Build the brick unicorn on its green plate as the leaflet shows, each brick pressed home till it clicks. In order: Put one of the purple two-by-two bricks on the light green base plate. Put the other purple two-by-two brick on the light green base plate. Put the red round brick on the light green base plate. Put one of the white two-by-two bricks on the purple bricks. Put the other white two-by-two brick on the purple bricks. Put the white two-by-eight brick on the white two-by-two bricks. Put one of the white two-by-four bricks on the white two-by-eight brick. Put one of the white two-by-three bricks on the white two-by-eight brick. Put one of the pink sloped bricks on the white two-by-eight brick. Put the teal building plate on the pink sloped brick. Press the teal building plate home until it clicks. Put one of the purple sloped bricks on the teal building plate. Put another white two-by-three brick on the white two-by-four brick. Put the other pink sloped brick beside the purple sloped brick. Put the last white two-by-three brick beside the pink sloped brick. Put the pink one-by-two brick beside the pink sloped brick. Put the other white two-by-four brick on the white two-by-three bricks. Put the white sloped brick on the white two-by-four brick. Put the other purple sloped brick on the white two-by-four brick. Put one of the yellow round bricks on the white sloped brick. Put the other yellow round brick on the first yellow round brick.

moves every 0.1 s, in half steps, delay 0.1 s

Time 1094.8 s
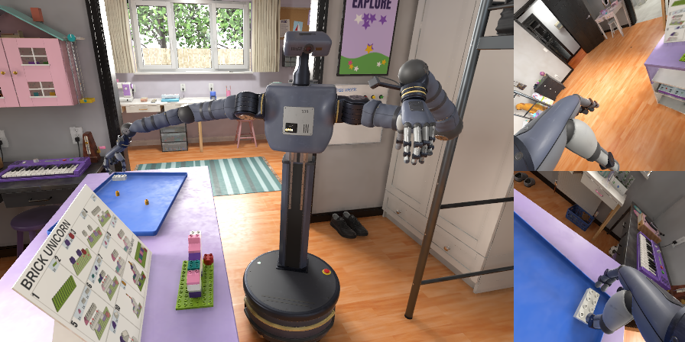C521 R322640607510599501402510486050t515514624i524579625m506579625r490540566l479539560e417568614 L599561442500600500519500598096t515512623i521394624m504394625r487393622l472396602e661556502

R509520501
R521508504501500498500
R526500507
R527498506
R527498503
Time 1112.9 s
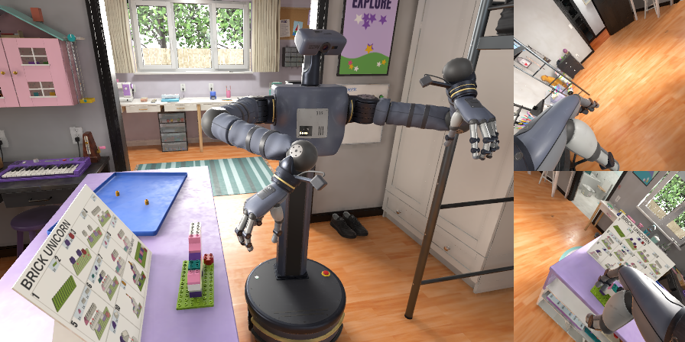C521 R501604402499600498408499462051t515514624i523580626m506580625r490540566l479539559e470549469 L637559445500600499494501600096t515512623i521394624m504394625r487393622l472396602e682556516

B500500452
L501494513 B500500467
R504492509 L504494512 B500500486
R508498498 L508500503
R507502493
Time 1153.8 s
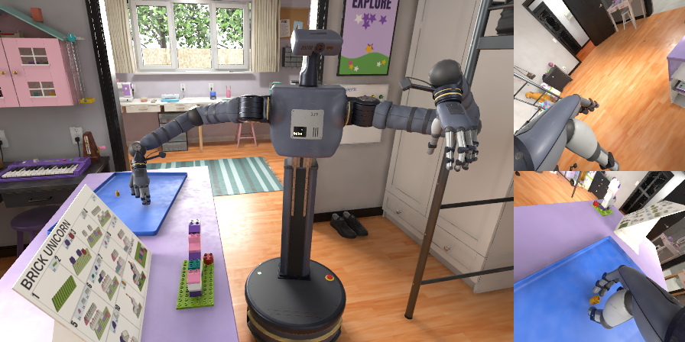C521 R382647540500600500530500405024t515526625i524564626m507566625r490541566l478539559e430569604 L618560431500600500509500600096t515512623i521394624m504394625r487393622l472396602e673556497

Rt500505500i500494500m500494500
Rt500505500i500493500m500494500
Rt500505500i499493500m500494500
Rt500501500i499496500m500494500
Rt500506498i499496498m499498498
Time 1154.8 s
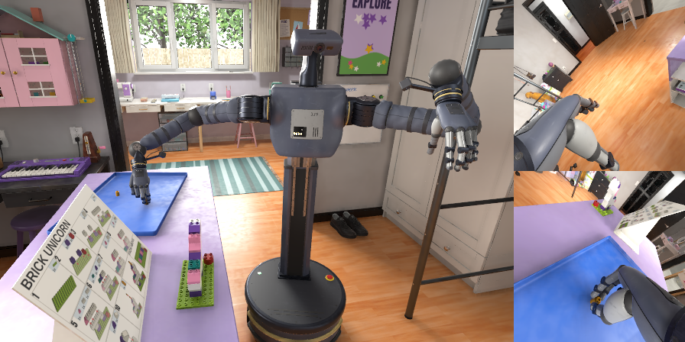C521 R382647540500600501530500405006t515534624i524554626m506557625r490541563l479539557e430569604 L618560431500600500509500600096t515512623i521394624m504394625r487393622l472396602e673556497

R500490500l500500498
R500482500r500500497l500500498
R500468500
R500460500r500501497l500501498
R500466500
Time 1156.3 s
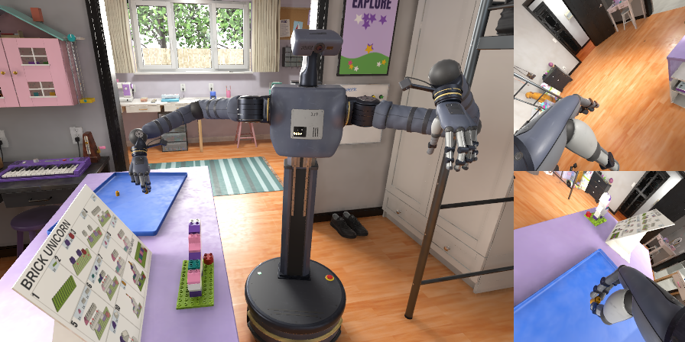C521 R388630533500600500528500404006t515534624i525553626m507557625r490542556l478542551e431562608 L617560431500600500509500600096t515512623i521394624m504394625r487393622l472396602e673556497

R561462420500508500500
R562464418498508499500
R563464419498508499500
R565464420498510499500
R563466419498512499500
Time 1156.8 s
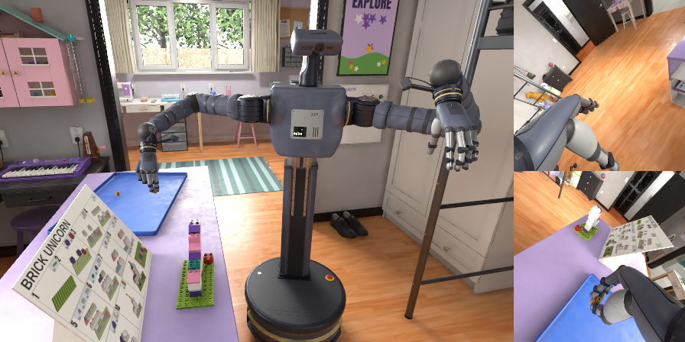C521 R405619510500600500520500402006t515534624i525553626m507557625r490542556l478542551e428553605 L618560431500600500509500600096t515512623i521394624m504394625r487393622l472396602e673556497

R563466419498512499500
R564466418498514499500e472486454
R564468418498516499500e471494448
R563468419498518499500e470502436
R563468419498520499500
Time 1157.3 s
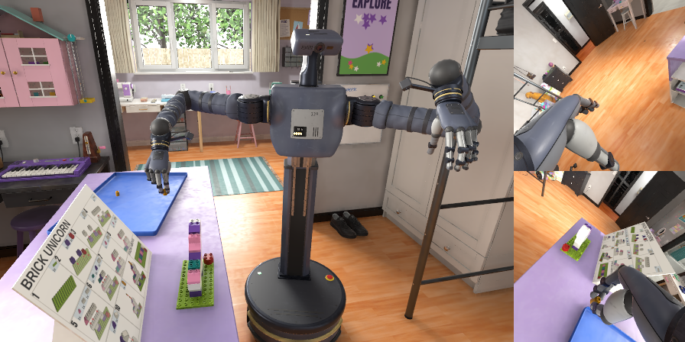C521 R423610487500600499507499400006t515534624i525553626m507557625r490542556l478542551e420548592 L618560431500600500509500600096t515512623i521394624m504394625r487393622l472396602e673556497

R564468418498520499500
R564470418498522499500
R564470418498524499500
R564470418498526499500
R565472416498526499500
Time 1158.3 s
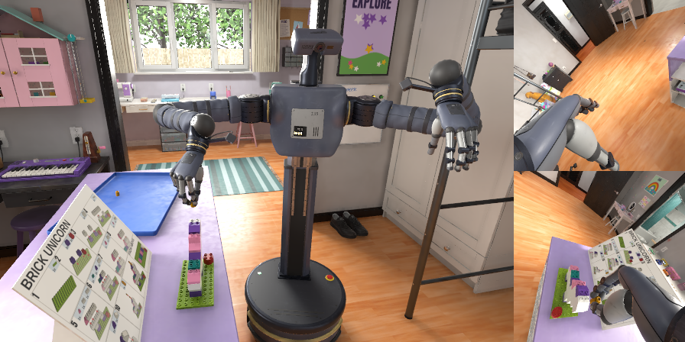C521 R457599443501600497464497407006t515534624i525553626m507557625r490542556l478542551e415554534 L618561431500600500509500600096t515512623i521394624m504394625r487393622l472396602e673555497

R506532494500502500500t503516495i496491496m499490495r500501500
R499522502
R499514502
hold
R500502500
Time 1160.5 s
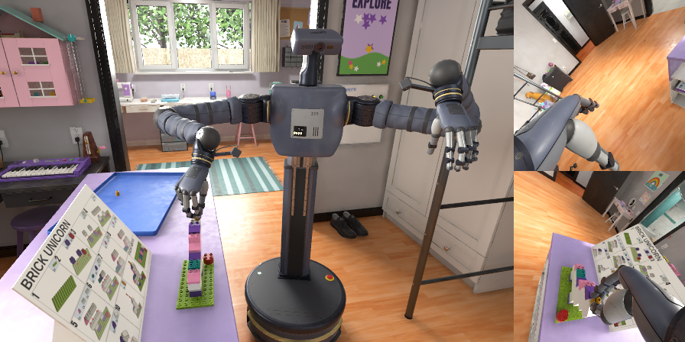C521 R459607440500600498463498407006t515534624i523553626m506557625r490543556l478542551e417557528 L618560431500600500509500600096t515512623i521394624m504394625r487393622l472396602e673555497

R499502497502500501500t501517494i498492497m500491496
hold
R497500501
hold
R499502502
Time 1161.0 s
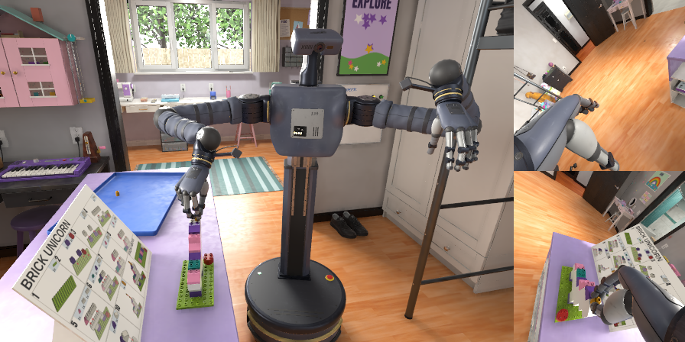C521 R459607440500600499463499407006t515534624i523553626m507557625r490543556l478542551e417557527 L618560431500600500509500600096t515512623i521394624m504394625r487393622l472396602e673555497

R502502501
R502504501
R501508498
R500510500
R500512500
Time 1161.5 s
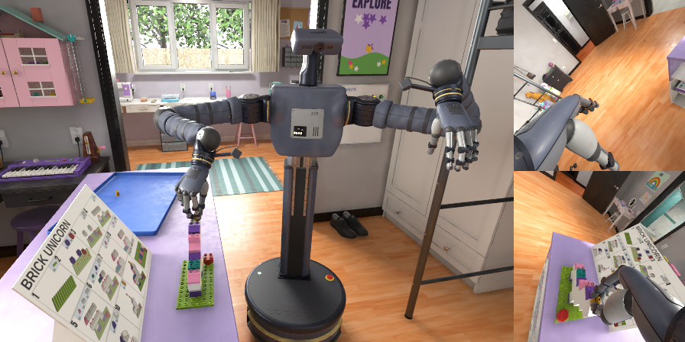C521 R459608440500600499463499407006t515534624i523553626m507557625r490543556l478542551e417557527 L618560431500600500509500600096t515512623i521394624m504394625r487393622l472396602e673555497

R500510500
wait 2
R500506500
R500502500
R500502500
hold
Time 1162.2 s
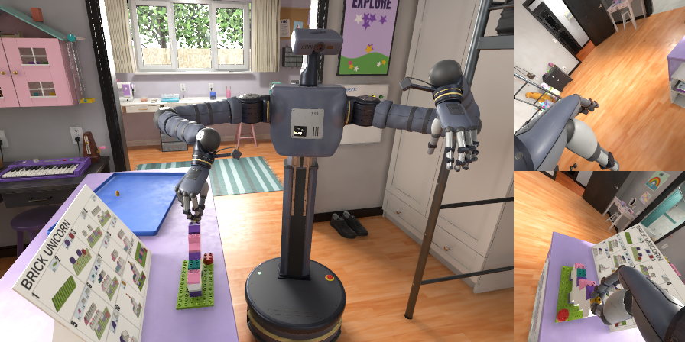C521 R459608440500600499463499407006t515534624i523553626m507557625r490543556l478542551e417558527 L618560431500600500509500600096t515512623i521394624m504394625r487393622l472396602e673555497

hold
R500500500t501509498i499496499m500495498e501494498
Rt500499500i500499500m500499500e501494498
R500500500t500498500i500501500m500501500
Rt500498500i500503500m500503500
R500496500t500497499i500506500m500504499
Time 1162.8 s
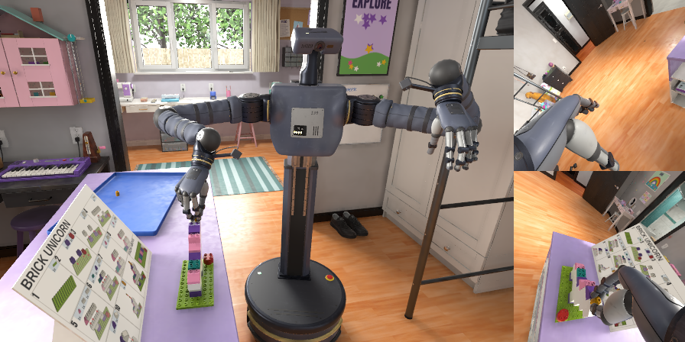C521 R459608440500600499463499407009t514532624i524554626m507558626r490543556l478542551e417557527 L618560431500600500509500600096t515512623i521394624m504394625r487393622l472396602e673555498

R500492500t500493500i501511500m500508500r500499502l500499501
R500474500t500486500i500519500m500515500r500498504l500500503
R496458507i499515499m500513500r500499503l500499504
R473454528500502500500t501494500i499510499r500499506
R448464552500504500500l501498504
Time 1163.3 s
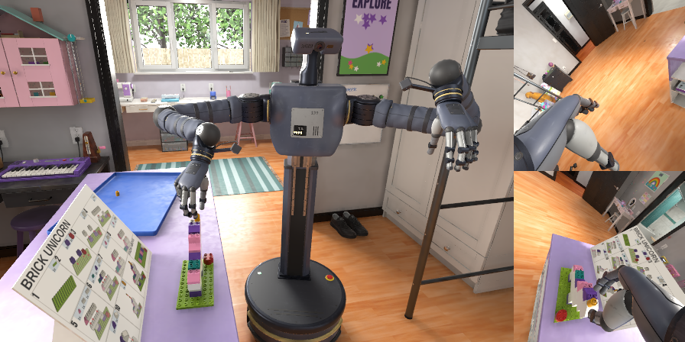C521 R458603441500600499463499407039t514519624i524573626m507573625r490541559l478541554e417555528 L618560431500600500509500600096t515512623i521394624m504394625r487393622l472396602e673555498

R433486568501506498500r500499505
R427506574501506498500r500500502l501499503
R425518576500506500500r500500502
R427522574500508500500e497492609
R427522574500506500500e503492604
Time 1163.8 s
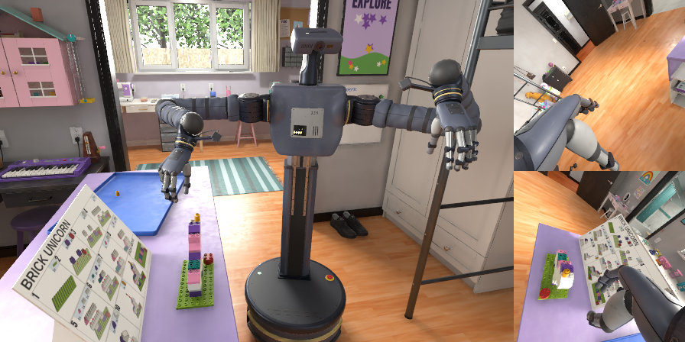C521 R441600459500600499458499409043t515518624i523576625m507576625r490540566l479539559e412552553 L617560431500600500509500600096t515512623i521394624m504394625r487393622l472396602e673555498

R427522574500506500500e510492599
R424522575500508500500e518490595
R425524576501506498500
R425524576503506499500
R427522574502506501500
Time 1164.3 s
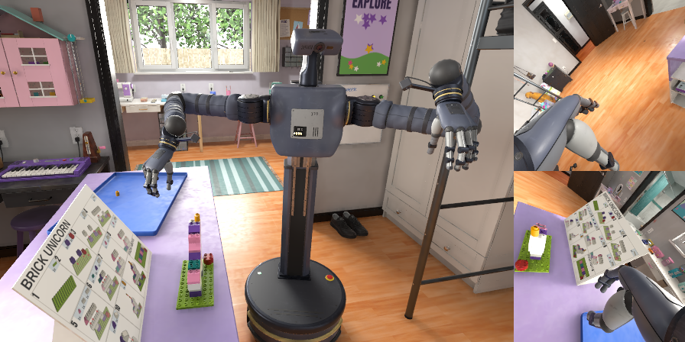C521 R420607480500600499452499412043t515518624i523576625m507576625r490540566l479539559e416549581 L617560431500600500509500600096t515512623i521394624m504394625r487393622l472396602e673556497

R427522574500506500500
R424522575500508500500
R424522575500508500500e530490553
R427522574500506500500e529494547
R427522574500506500500e526492538
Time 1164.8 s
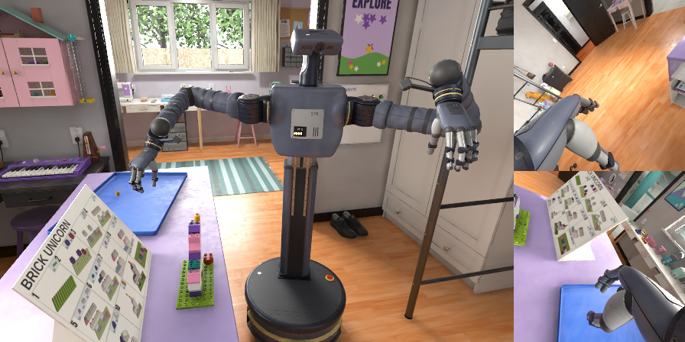C521 R399613501500600499447500415043t515518624i523576625m507576625r490540566l479539559e424544599 L618560431500600500509500600096t515512623i521394624m504394625r487393622l472396602e673556497

R427522574502506501500e521488527
R427524574502506501500e517496522
R427524574500508500500
R425522576500508500500
R424522575500506500500
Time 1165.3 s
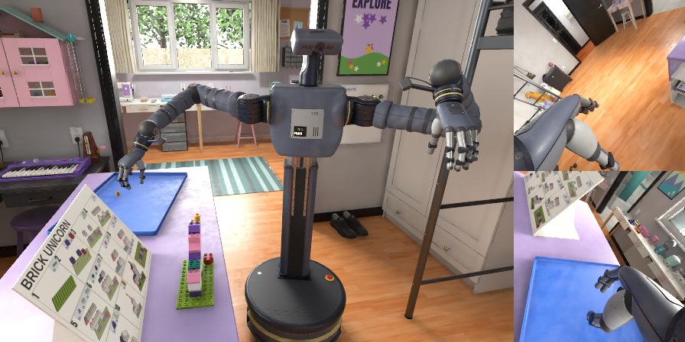C521 R379620522500600500441500419043t515518624i523576625m507576625r490540566l479539559e430543607 L618560431500600500509500600096t515512623i521394624m504394625r487393622l472396602e673556497

R425522573500506500500e505536510
R427522574502506501500e507546512
R427522577502506501500e504544505
R427524574502506501500
R428528572501506503500
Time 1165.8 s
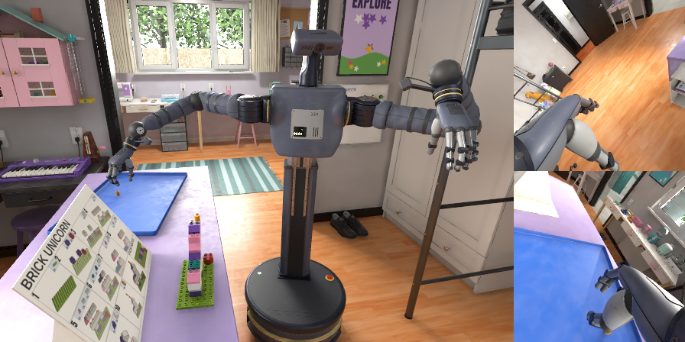C521 R358626543501600500437500423043t515518624i523576625m507576625r490540566l479539559e432553609 L618560431500600500509500600096t515512623i521394624m504394625r487393622l472396602e673556497

R430534569499506502500
R446542555500506500500
R462546537502504501500
R480540520
R494528506
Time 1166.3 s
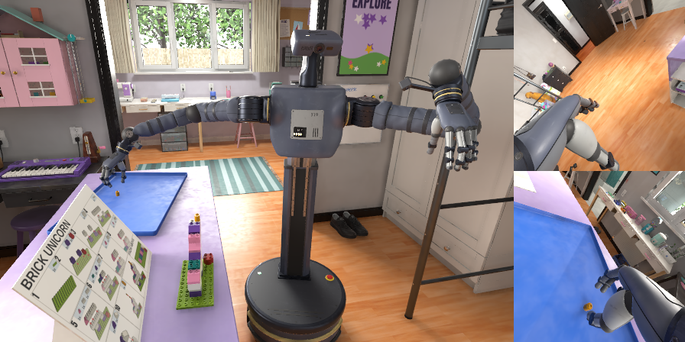C521 R342636560500600499433500426043t515518624i523576625m507576625r490540566l479539559e428566603 L617560431500600500509500600096t515512623i521394624m504394625r487393622l472396602e673556497

R499516502
R499510502
hold
hold
hold
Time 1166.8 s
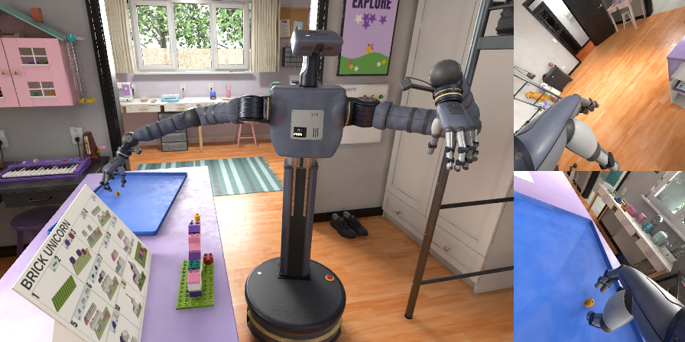C521 R341641560500600500433500426043t515518624i523576625m507576625r490540566l479539559e428569601 L618560431500600500509500600096t515512623i521394624m504394625r487393622l472396602e673556497

hold
R502516501t500505500i500496500m500495500
R502532501
R500530500i501496500m500495500
R498520499t500504500i501496500m500495500
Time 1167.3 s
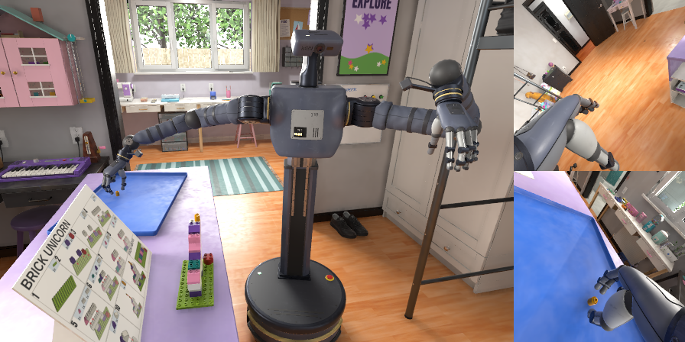C521 R341645561500600500433500426035t515522624i523573625m507571625r490540566l479539559e428572601 L618560431500600500509500600096t515512623i521394624m504394625r487393622l472396602e673556497

R500510500i500496500m500495500
Rt500504500i500496500m500495500
R502500501t500504500i500496500m500495500
Rt500504500i500496500m500495500
Rt499504500i500496500m500495500
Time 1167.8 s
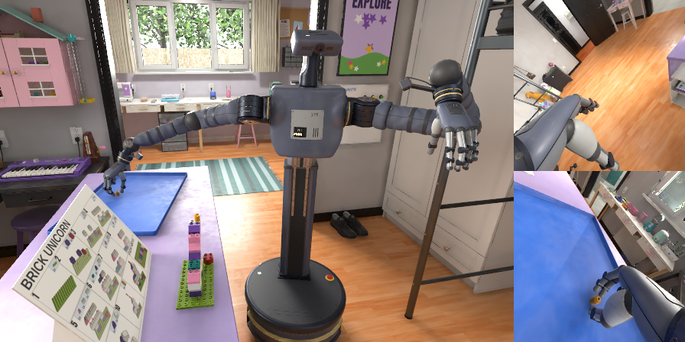C521 R341647561500600500433500426024t516527624i524567625m507564625r490540566l479539559e428573600 L618560431500600500509500600096t515512623i521394624m504394625r487393622l472396602e673556497

Rt499504500i500496500m500495500
R500500500t500504500i500496500m500495500
Rt500504500i500496500m500495500
Rt500505500i500496500m500495500
Rt500499500i500496500m499500500
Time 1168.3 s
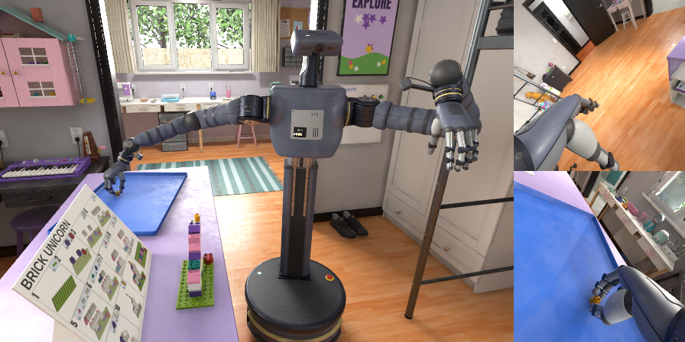C521 R341648561500600500433500426012t515532625i524560625m507557626r490540566l479539559e428574600 L618560431500600500509500600096t515512623i521394624m504394625r487393622l472396602e673556497

Ri500495500
Rt500500499i500495500
Rt500503499i499500500m500499499
R500498500t501509498i499499499m500496498r500500499
R500492500t501511497i499498498m500495498r500500497l500500497
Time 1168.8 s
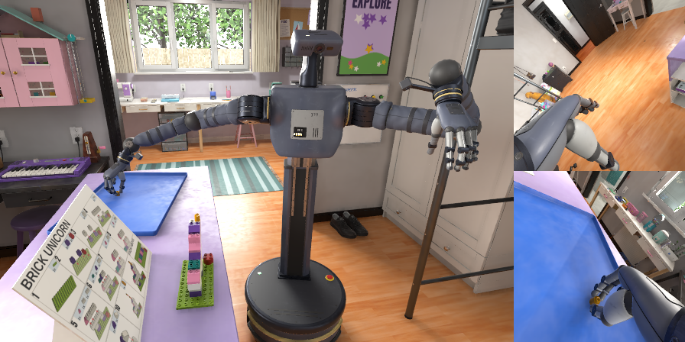C521 R341648561500600500433500426010t515531624i524557626m506556625r490540566l479539559e428574600 L618560431500600500509500600096t515512623i521394624m504394625r487393622l472396602e673556497

R500482500t501511497i499495498l501500497
R500468500t501511497i499494498m500494498r500500497
R502458501t501511497i499493498r500500497l501501498
R502464501m500494497r500500497l500500498
R500478500r500500497l500500498
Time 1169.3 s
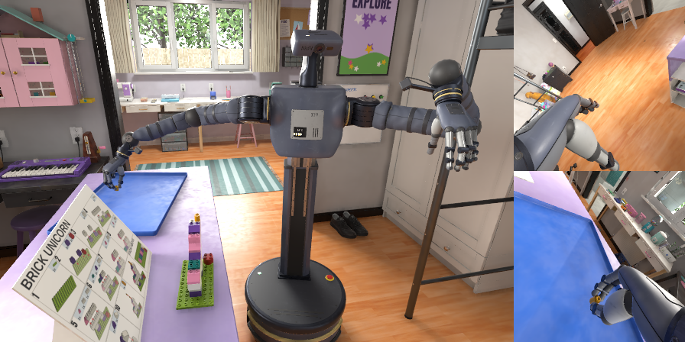C521 R341640561500600500433500426008t515534624i524557625m506556625r490540562l479540555e428570602 L618560431500600500509500600096t515512623i521394624m504394625r487393622l472396602e673556497

R498490499r500500497l500500498
hold
Rt501512497i498495498r500501498l500501498
hold
R503498499
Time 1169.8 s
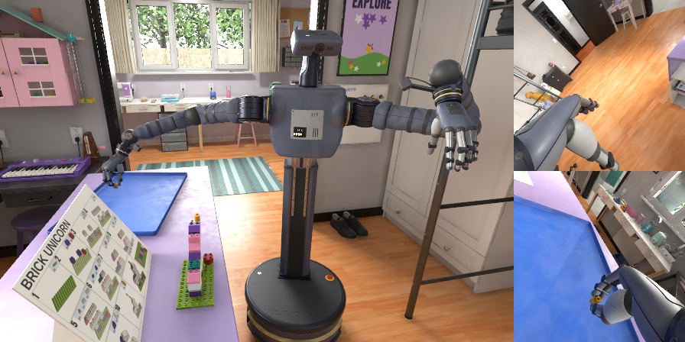C521 R341638561500600500433500426008t515533624i524556625m506555625r491540558l479540553e428568602 L617560431500600500509500600096t515512623i521394624m504394625r487393622l472396602e673556497

R510484492i499494498r499501499l500501499
R519468481
R539462461500496500500
R558462442500494500500r500501499e511446524
R569466433500494500500l500501500
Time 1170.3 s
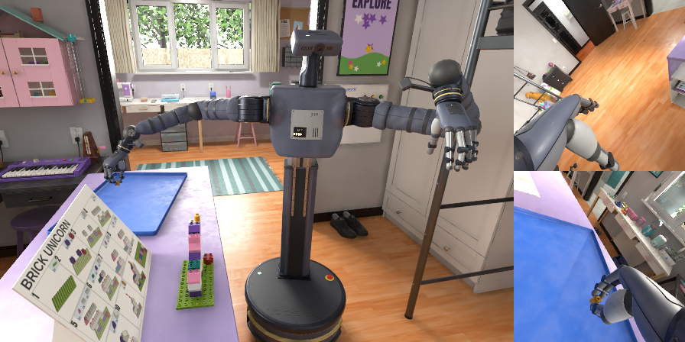C521 R346632556500600500433500425008t515534624i524557625m506555625r490542557l478541551e430563606 L617560431500600500509500600096t515512623i521394624m504394625r487393622l472396602e673556497

R571470429498494499500t501514495i499493497m499493497r500501499
R570472428498494499500t501516495i498492497
R571474426501494498500t501516494m500492496
R572474428501494498500i498491497
R572474428498492499500
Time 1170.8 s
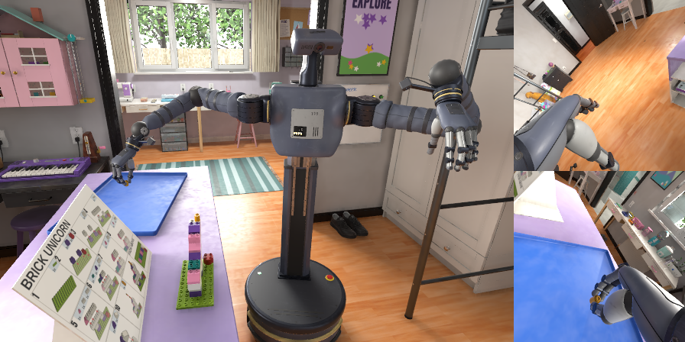C521 R367623534500600501438500421007t515534624i524557625m506555625r490543556l478542551e431547608 L618560431500600500509500600096t515512623i521394624m504394625r487393622l472396602e673556497

R572474428498492499500e493478486
R572474428498494499500e491486485
R572472428498494499500e489494484
R571472426498494499500e485500479
R570474428501494498500e482506477
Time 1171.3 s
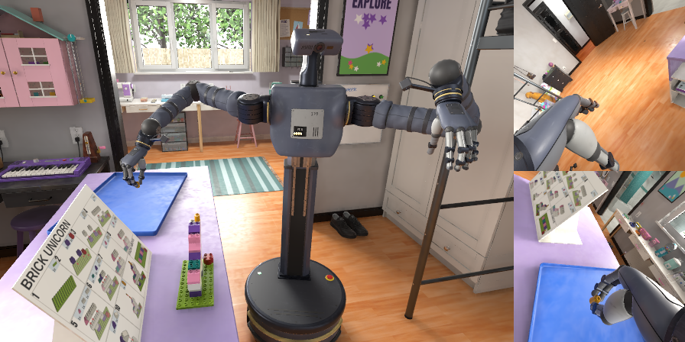C521 R387616513500600499444499417007t515534624i524557625m507555625r490543556l478542551e429540605 L618560431500600500509500600096t515512623i521394624m504394625r487393622l472396602e673556497

R572474428501494498500
R572472428498494499500
R571474426498494499500
R571474426500494500500
R572474428500492500500t500513496i498493497m499493497
